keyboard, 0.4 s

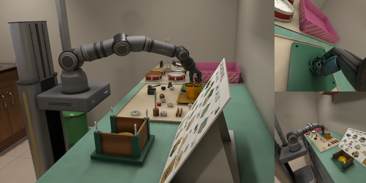R 305 366 1291, 0 100 0, 88 0 48, 7, tips 13 27 104, 13 57 105, 5 37 63. Base. Camera 1203, -2 29 96, 100 6 0

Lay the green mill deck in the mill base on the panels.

> x7 thumb 0 4 1
